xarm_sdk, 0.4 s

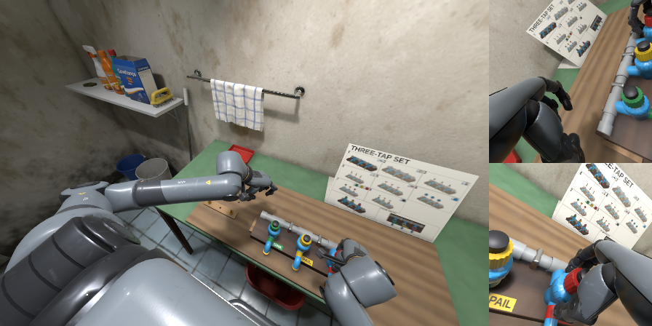R 415 -151 106, 1 1 -100, 97 -23 0, 49, tips 17 14 124, 26 79 125, 6 79 124, -13 40 66. L 465 162 180, 1 0 -100, -81 58 0, 22, tips 17 -20 108, 26 -73 109, 6 -44 75, -13 -40 66. Base. Camera 122 40 702, 63 35 -69, 48 -88 0
right.set_servo_cartesian([415.3, -150.7, 105.6, 179.8, -0.8, 76.8])
right.set_gripper_position(431)
right.move_thumb(17.3, 13.9, 123.7)
right.move_index(26.5, 78.9, 124.6)
right.move_middle(5.6, 79.3, 124.2)
right.move_ring(-13.1, 40.3, 66.4)
left.set_servo_cartesian([464.7, 162.4, 179.6, -179.7, 0.3, -125.6])
left.set_gripper_position(195)
left.move_thumb(17.4, -19.8, 108.0)
left.move_index(26.4, -72.9, 108.8)
left.move_middle(5.6, -43.8, 75.1)
left.move_ring(-13.1, -40.2, 66.4)
base.move(0.0, 0.0, 0.0)

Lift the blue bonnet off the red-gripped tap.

right.set_servo_cartesian([414.0, -149.7, 106.1, 179.7, -0.1, 39.2])
right.set_gripper_position(428)
right.move_thumb(17.4, 13.6, 123.7)
right.move_index(26.2, 79.2, 124.7)
right.move_middle(5.6, 79.0, 124.2)
right.move_ring(-13.4, 41.0, 65.7)
left.set_servo_cartesian([464.9, 162.3, 179.4, -179.7, 0.2, -125.6])
left.set_gripper_position(194)
left.move_thumb(17.3, -19.9, 107.9)
left.move_index(26.1, -73.1, 108.8)
left.move_middle(5.6, -43.8, 75.4)
left.move_ring(-13.1, -40.2, 66.3)
base.move(0.0, -0.1, 0.0)
